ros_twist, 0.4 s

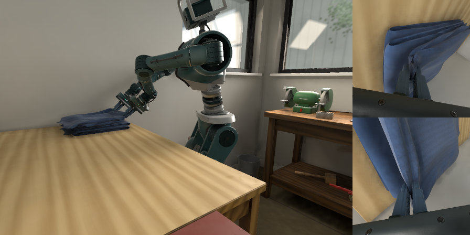R 533 -361 883, 68 16 -71, 64 33 69, 7. L 445 -182 881, 75 -6 -66, 64 33 69, 8. Base. Camera 324 1071 1101, -15 -97 -19, -99 15 1

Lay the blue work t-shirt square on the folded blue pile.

right_twist: {linear: {x: -0.015, y: -0.008, z: -0.029}, angular: {x: -0.02, y: 0.02, z: 0.00}}
right_gripper: {position: 0.008}
left_twist: {linear: {x: -0.018, y: -0.009, z: -0.027}, angular: {x: -0.01, y: 0.02, z: 0.00}}
left_gripper: {position: 0.007}
cmd_vel: {linear: {x: 0.000, y: 0.000}, angular: {z: 0.000}}
